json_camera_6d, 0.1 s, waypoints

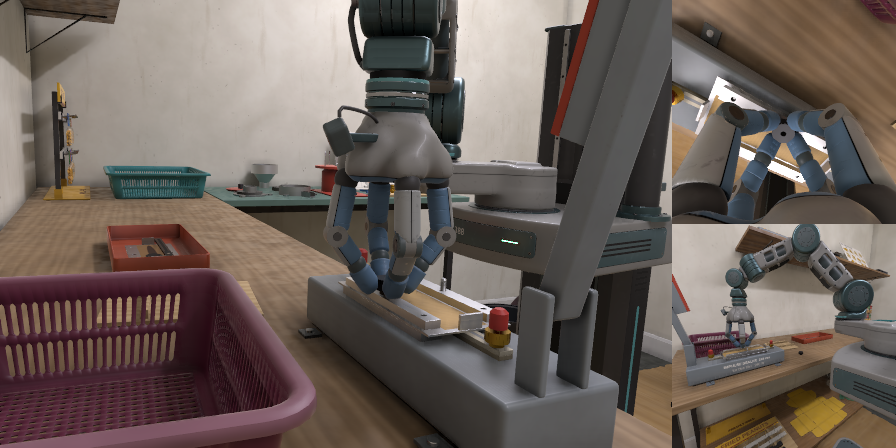R 51 52 551, -3 99 15, -18 -16 97, 18, tips 0 -19 157, 18 0 157, 0 18 157, -18 0 157. Camera 230, 3 -99 -15
{"arm": {"position": [0.051, 0.052, 0.551], "rotation": [-0.982, -0.005, -0.187, -0.184, -0.156, 0.970], "gripper": 0.018, "thumb": [0.000, -0.019, 0.157], "index": [0.018, 0.000, 0.157], "middle": [0.000, 0.018, 0.157], "ring": [-0.018, 0.000, 0.157]}}

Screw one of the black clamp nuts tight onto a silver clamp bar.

{"arm": {"position": [0.052, 0.051, 0.551], "rotation": [-0.999, -0.031, -0.026, -0.021, -0.154, 0.988], "gripper": 0.004, "thumb": [0.000, -0.009, 0.151], "index": [0.001, 0.000, 0.147], "middle": [0.000, 0.001, 0.148], "ring": [0.000, 0.000, 0.147]}}
